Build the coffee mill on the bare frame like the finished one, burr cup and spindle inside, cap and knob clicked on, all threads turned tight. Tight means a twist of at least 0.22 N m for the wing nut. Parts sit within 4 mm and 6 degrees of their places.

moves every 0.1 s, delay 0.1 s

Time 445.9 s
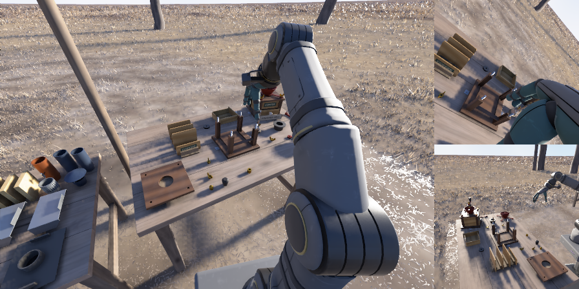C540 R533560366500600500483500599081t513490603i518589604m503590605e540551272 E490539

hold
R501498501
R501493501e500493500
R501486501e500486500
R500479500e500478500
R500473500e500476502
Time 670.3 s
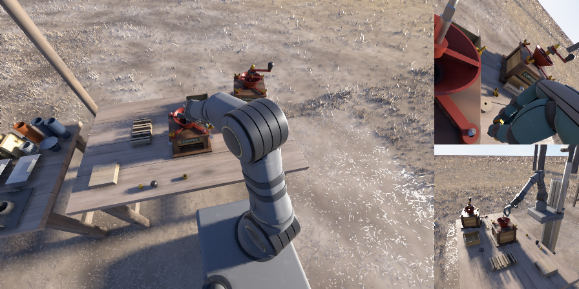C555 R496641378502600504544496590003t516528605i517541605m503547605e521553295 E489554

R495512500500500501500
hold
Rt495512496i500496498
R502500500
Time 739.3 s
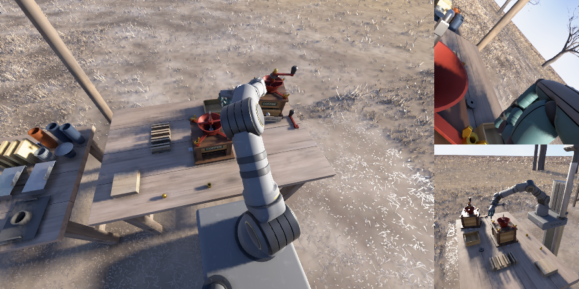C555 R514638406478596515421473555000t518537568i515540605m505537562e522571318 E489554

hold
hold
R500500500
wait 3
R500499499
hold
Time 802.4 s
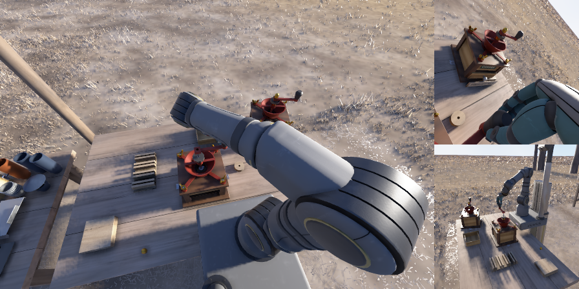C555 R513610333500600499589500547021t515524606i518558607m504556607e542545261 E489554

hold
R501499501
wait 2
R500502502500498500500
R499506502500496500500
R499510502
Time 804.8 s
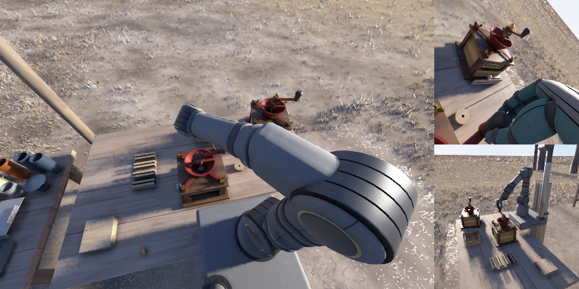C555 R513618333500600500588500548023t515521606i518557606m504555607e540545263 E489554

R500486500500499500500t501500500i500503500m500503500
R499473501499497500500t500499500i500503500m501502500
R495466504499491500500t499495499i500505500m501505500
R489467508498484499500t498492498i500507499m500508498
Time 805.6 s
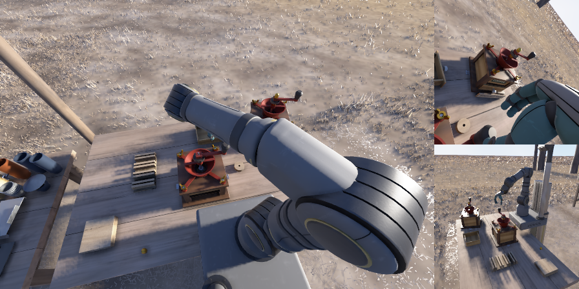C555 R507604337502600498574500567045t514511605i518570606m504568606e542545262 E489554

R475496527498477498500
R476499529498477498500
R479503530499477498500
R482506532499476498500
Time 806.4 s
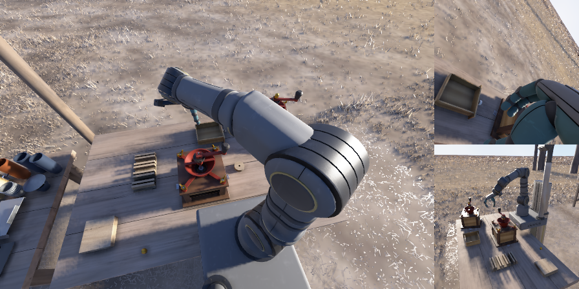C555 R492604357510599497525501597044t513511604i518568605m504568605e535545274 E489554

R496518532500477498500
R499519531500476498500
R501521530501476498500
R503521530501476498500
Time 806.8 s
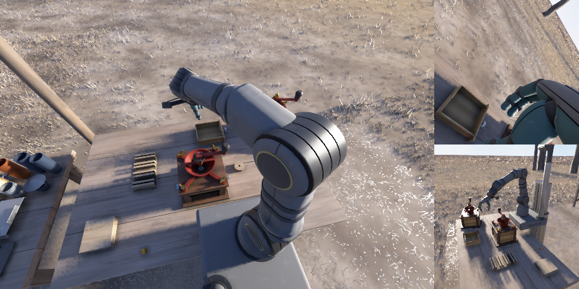C555 R490611368514599500496501600044t513511604i518568605m504568605e532546280 E489554

R506523529501477498500
R508523528501477497500
R510524527502477497500
R511524526502476498500
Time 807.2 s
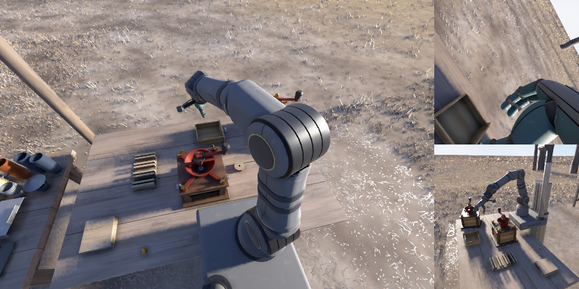C555 R492619378516599505468501595044t513511604i518568605m504568605e531548286 E489554

R513524525502476498500
R515525523502476498500
R516525522502476498500
R517526521502476498500
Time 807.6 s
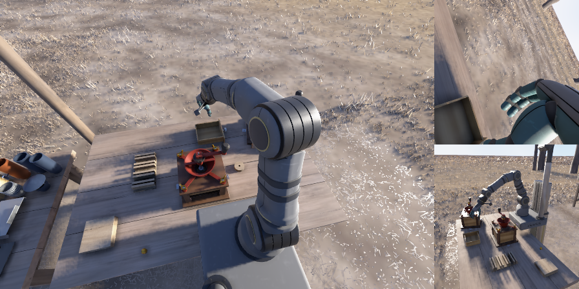C555 R497628388517598512439501580044t513511604i518568605m504568605e535552298 E489554

R518526520502476498500
R519526518502476498500
R520526517502476499500
R520527516503476499500
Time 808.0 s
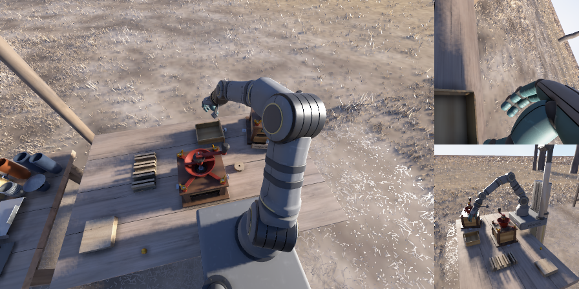C555 R502637394515597518421501562044t513511604i518568605m504568605e543557306 E489554

R520527515503476499500
R520528513503476499500
R520529511503477499500
R520531510503477500500
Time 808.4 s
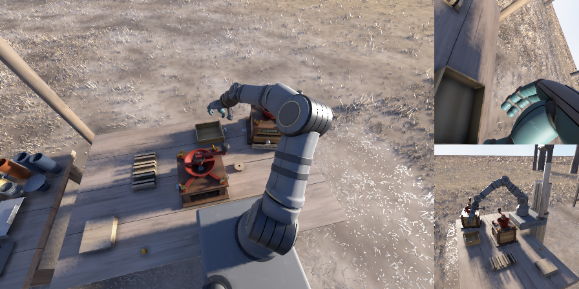C555 R509648400510596526406501533044t513511604i518568605m504568605e558570317 E489554

R518532509503477500500
R517533508503476500500
R514534505503476500500
R511534503503477500500
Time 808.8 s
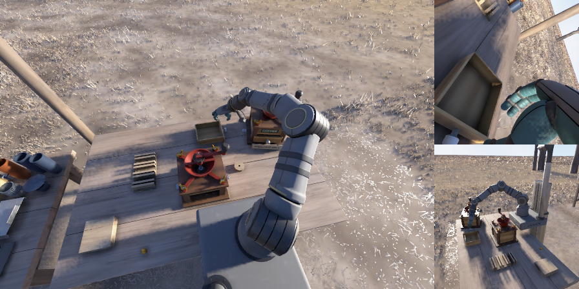C555 R515657403503595530400500509044t513511604i518568605m504568605e564581322 E489554

R508532502503481500500
R505527501502486500500
R502517500
hold
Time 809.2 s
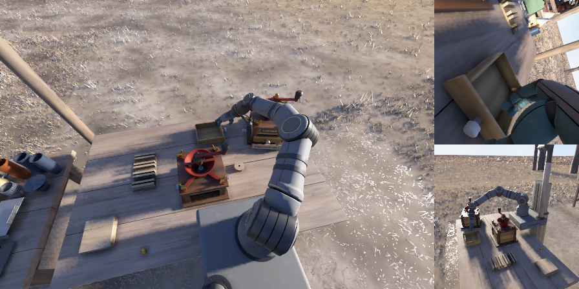C555 R518669404495594533401500484044t513511604i518568605m504568605e565594326 E489554

R500502499500499500500
hold
hold
R498508500t500502500i500498500m499498500
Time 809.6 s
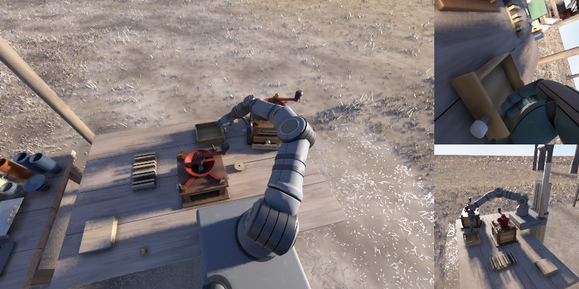C555 R518671404494594533402500481044t513511604i518568605m504568605e565596327 E489554

R497517500t500507500i500496500
R497523500501499500500t499501500i500499500
R498522500
R499514500
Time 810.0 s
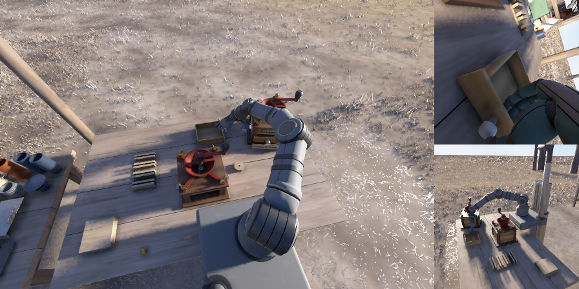C555 R517678404493594534402500481040t513513604i518566605m503566605e565600328 E489554

R500507500500500500500t500499500
hold
hold
hold
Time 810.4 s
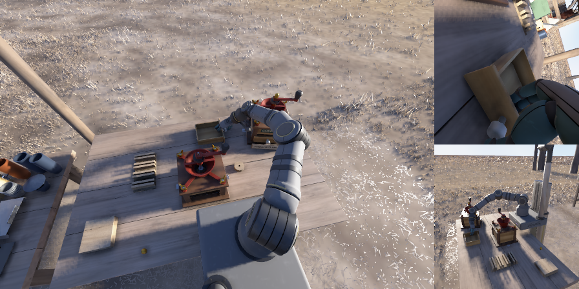C555 R517680404493594534402500481041t513512604i518566605m503566605e565601328 E489554

hold
hold
R500499499
hold
R500499499
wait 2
Rt500505500i500495500m500495500
hold
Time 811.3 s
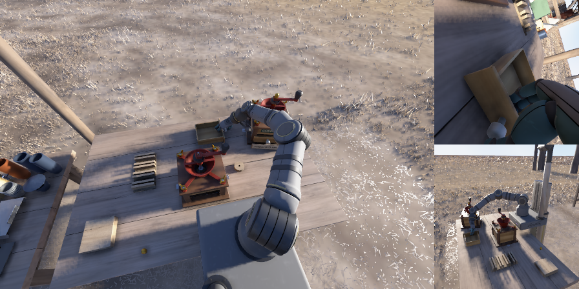C555 R517679404493594534402500481040t513513604i518565605m503565605e565601328 E489554

Rt500505500i500495500
Rt500504500i500496500m500495500
Rt500504500i500496500m500495500
Rt500499500i500496500
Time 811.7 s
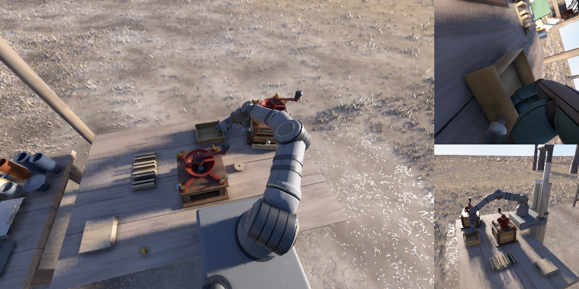C555 R517679404493594534402500481030t513517604i518560605m503560605e565601328 E489554

Rt500503500i500499500m500499500
Rt501512498i499494499m501497499
Rt502521494i499490497m501495498
Rt502522493i499488496m501494497
R500495500t502522493i500486496m500491497
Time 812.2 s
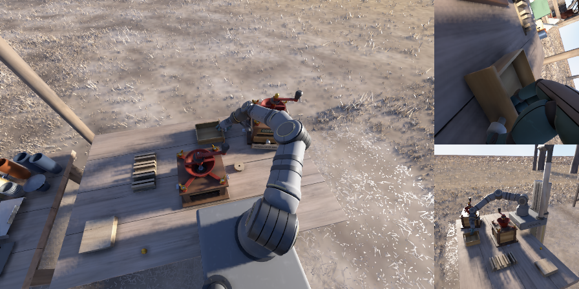C555 R517679404493594534402500481027t513519604i517559605m504559605e565601328 E489554

R500487500
R500483500
Rt502521494
hold
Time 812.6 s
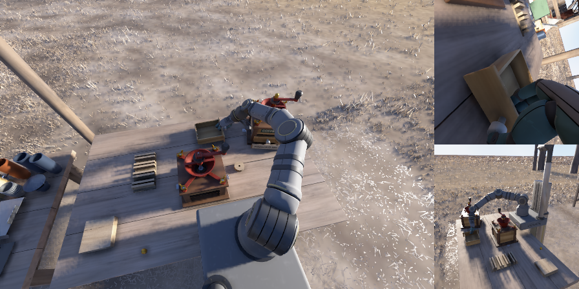C555 R517676404493594534402500480027t513520604i518559605m503559605e565599328 E489554

R500498500
R500498500
hold
R499490500500503501500
R495474499500508501500
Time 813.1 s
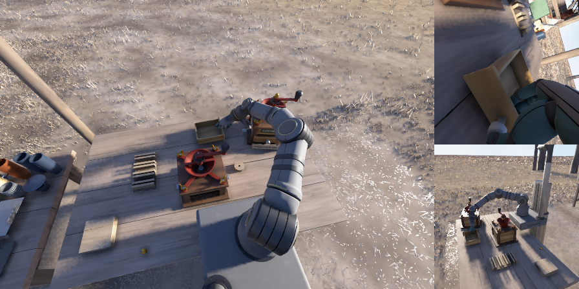C555 R517675404494594534402500481027t513520604i518559605m503559605e565598327 E489554

R488457498500514501500
R480446496500518501500
R471443494499520501500
R465444491500520501500
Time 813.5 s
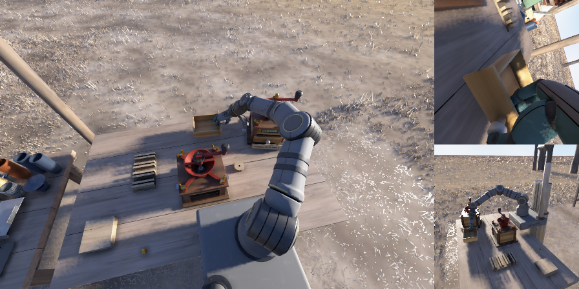C555 R513663403498594534400500495027t513520604i518559605m503559605e565587324 E489554

R462446487500521501500
R461449483500521501500
R460450479500521501500
R460452475500520501500
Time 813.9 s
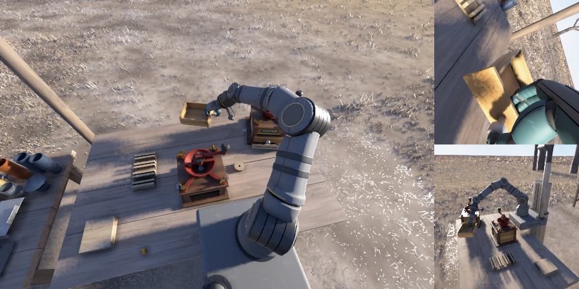C555 R499642399507594533403499523027t513520604i518559605m503559605e552565313 E489554

R462452472500520501500
R464453469500521501500
R466454465500521501500
R468455462500521501500
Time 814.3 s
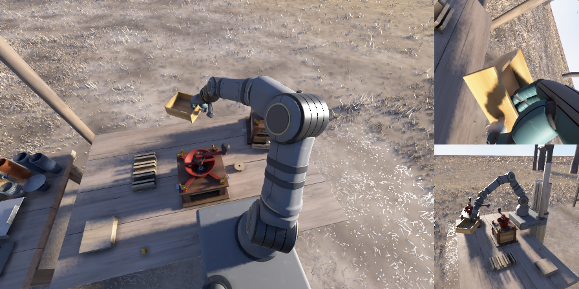C555 R487627390514594531410499544027t513520604i518559605m503559605e541554302 E489554

R472456458500521501500
R476458455501521501500
R481461451501522501500
R485463448501522501500
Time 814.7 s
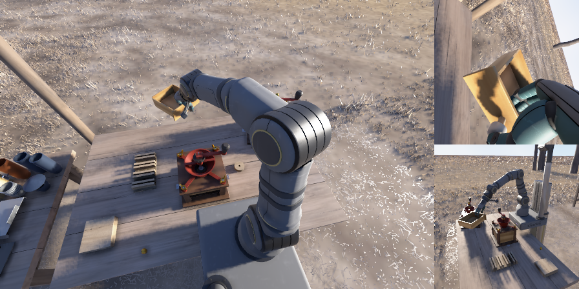C555 R477612376521594527424498565027t513520604i518559605m503559605e532548285 E489554

R490468444500522501500
R495472442500521501500
R502479440500521501500
R509486438500521500500
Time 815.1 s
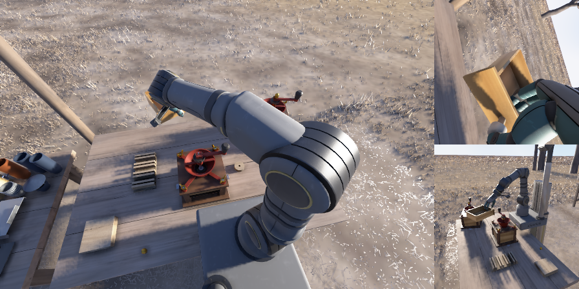C555 R473600356527594522443497582027t513520604i518559605m503559605e534545272 E489554

R516498440500521500500
R521510444500521500500
R521521455500519500500
R518528470499516500500
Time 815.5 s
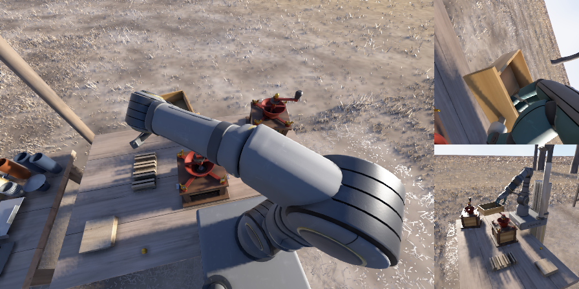C555 R477598335530594516465495594027t513520604i518559605m503559605e539545261 E489554

R512526484499511500500
hold
hold
hold
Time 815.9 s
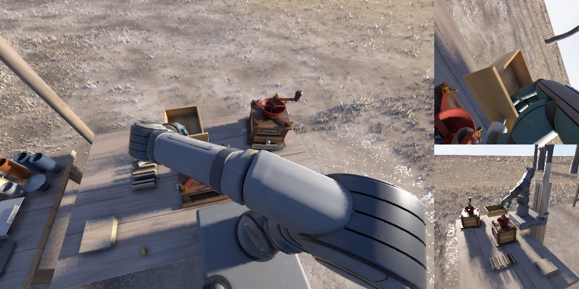C555 R482606326532594511480496598027t513520604i518559605m503559605e541546257 E489554

hold
R501500501500501499500
hold
B497500500
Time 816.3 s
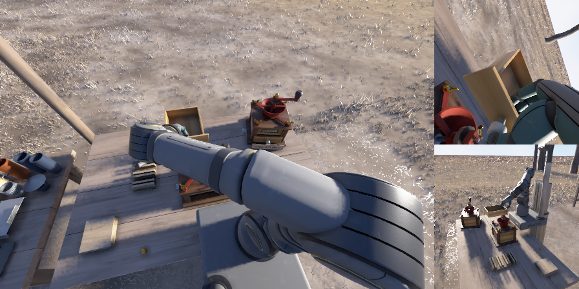C555 R482607326533594510481496598027t513520604i518559605m503559605e540546257 E489554

B488499500
B476497500
Rt504521494 B463495500
B452494500
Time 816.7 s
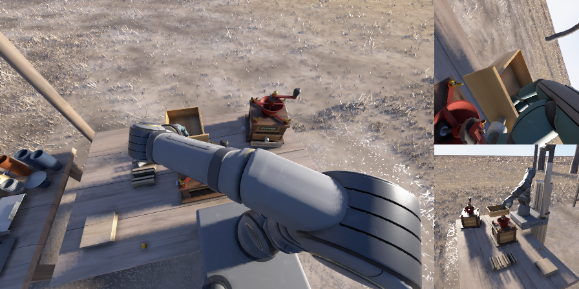C555 R482607326534594510481497598027t513520604i518559605m503559605e540546257 E489554

B444493500
B438492500
B435492499
R501499500 B435492499
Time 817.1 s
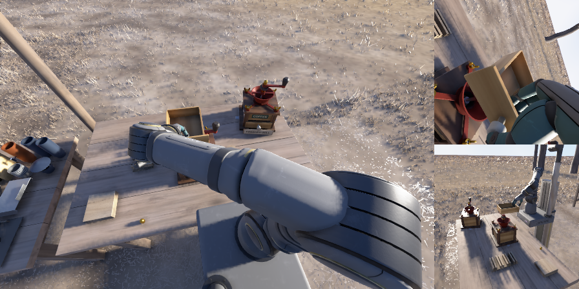C555 R482607326533594510481496598027t514520604i518559605m503559605e539546261 E489554

B439493500
B444493500
B452494500
B462495500
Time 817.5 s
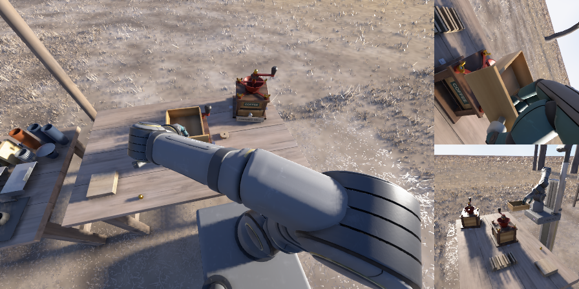C555 R482607327533594510481496598027t514520604i518559605m503559605e540546258 E489554

Rt501521494 B474497500
B487498500
hold
hold
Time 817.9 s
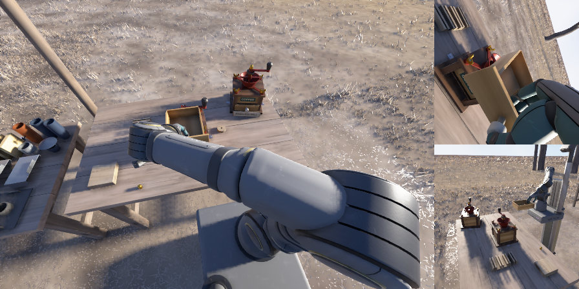C555 R482607327533594510481496598027t513520604i518559605m503559605e540546259 E489554

hold
hold
hold
hold
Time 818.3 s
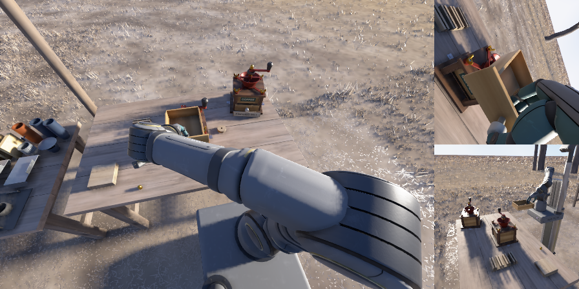C555 R482607326533594510481496598027t513520604i518558605m503559605e540546258 E489554

R500518501
R500537501
R500555501
R500563501
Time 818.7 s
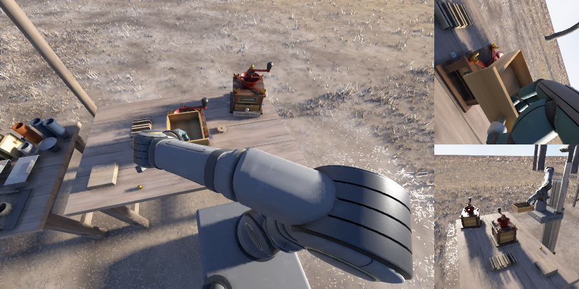C555 R482617326534594510481496598027t513520604i518558605m503559605e538545261 E489554

R500567500
R500568500
R500568500500499501500
R500568500
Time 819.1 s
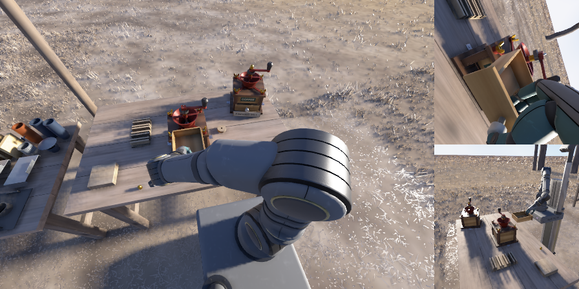C555 R481638326534593510481496598027t513520604i518558605m503559605e532545271 E489554

R500568500
R500566500
R500557500
R501544500
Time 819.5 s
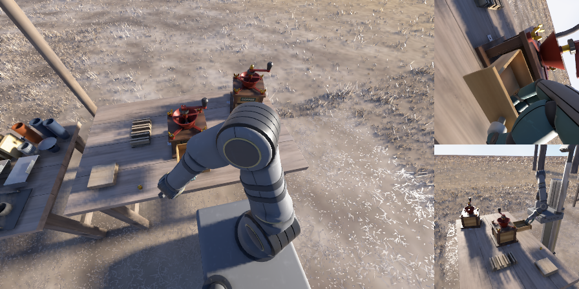C555 R481662326534594510481497598027t513520604i518558605m503559605e520552291 E489554

R501525500
hold
R501501501
hold
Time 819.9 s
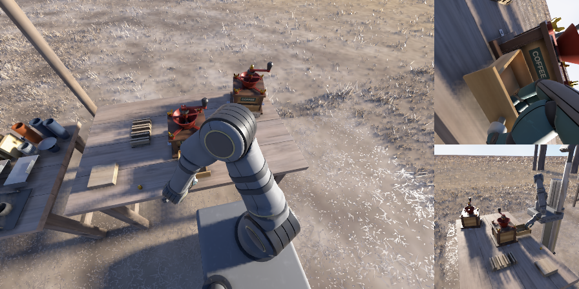C555 R481671326533594510481496598027t513520604i518558605m503559605e512559299 E489554

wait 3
R501499501
hold
hold
R501504504
R501508507500500500500
R500510510499500500500
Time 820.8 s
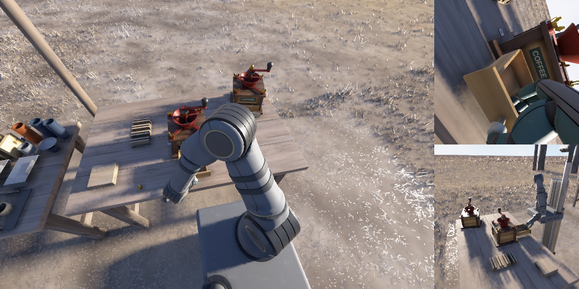C555 R482673327533594510481496598027t513520604i518558605m503559605e512560300 E489554

R498507512
R498504513499500500500
R498501514
R498500514
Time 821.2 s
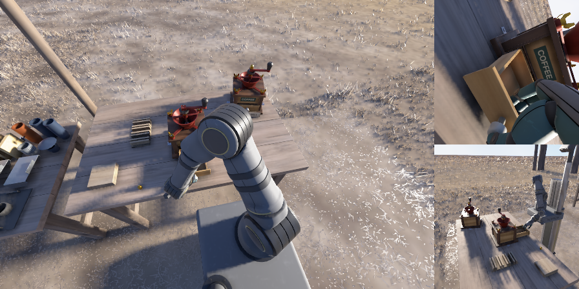C555 R481675331533594509481498598027t513520604i518558605m503559605e511562302 E489554

R498499513
R499499509
hold
hold
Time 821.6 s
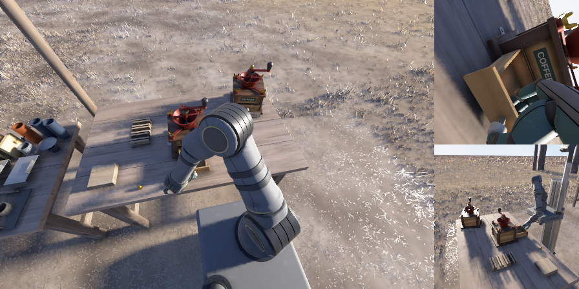C555 R480675335534594509481498598027t513520604i518558605m503559605e511562303 E489554

hold
R498499513
R495499527
R493499538t503521494m500490496
R493500540501500500500
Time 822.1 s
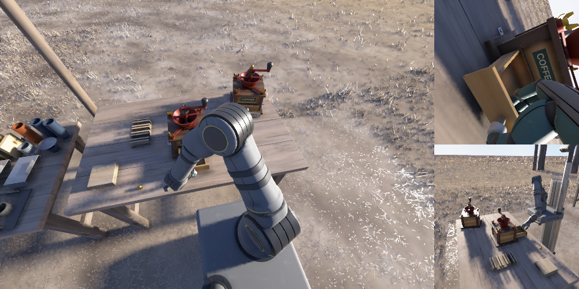C555 R479675340533594509481498598027t513520604i518558605m503559605e512564306 E489554

R493499538
R494499534
R496499523
hold
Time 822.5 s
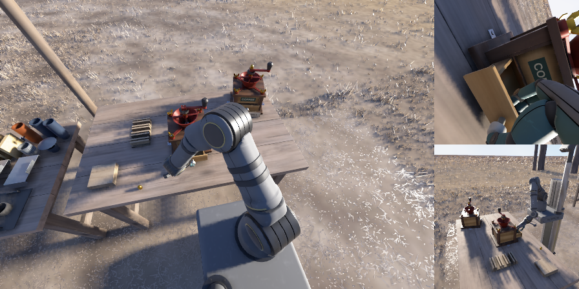C555 R477675352534594509481497598027t513519604i518558605m503559605e512566309 E489554

R500499503
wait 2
Rt501511498i499493499m500495499
Rt501500500i500499500m500499500
Rt500499500i500501500m500501500
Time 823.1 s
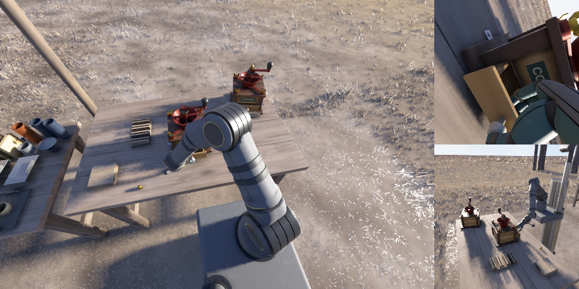C555 R476675355534594509481497598028t513518604i518559606m503559606e512567309 E489554

Rt500499500i500502500m500502500
Rt500499500i500502500m500502500
Rt500498500i500503500m500503500
Rt500493500i500507500m500507500
Rt500494500
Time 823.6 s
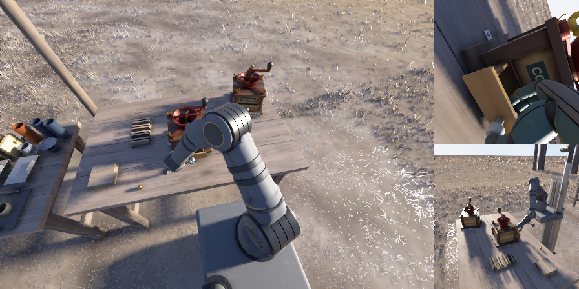C555 R476675355534594510481497598036t513515605i518563606m503563606e512567309 E489554

hold
Rt500499500
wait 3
R501500499
hold
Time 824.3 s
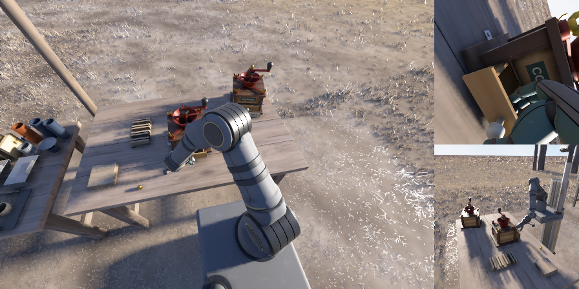C555 R476675355534594510481497598044t513511605i518567605m503568606e512567309 E489554

hold
R501492500
R501479499
R501471498499500501500
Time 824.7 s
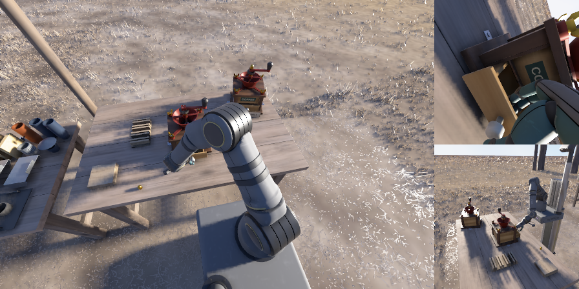C555 R476674354534594510481497598044t513511605i518567605m503568606e512567309 E489554

R502472495499500502500
R503480488498501506500
R505491478497501512500
R506499470495501517500
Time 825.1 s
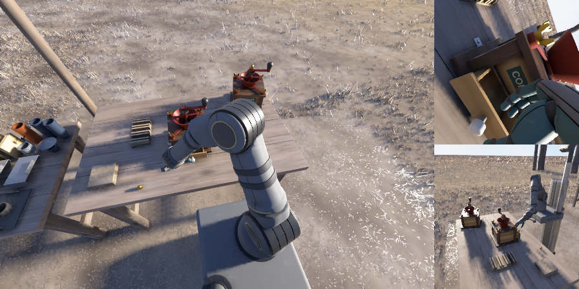C555 R476665351529595508481497598044t513511605i518567605m503568606e516560304 E489554

R507503464494501519500
R506506465494501518500
R506510471495501515500
R505518480497501511500
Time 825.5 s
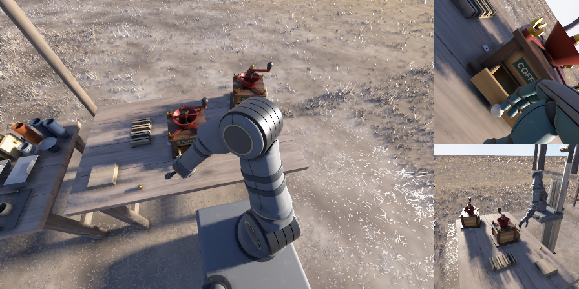C555 R477666339508600502482499598044t513511605i518567605m503568606e521554297 E489554

R503527490
R501534497
R500534501499500501500
R499527507
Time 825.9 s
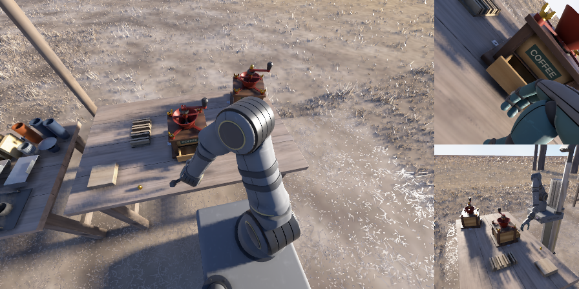C555 R478677335500600500483500599044t513511605i518567605m503568606e518560304 E489554

R498515516500499500500
R497506525500499500500
R496501529500498501500
R496500529
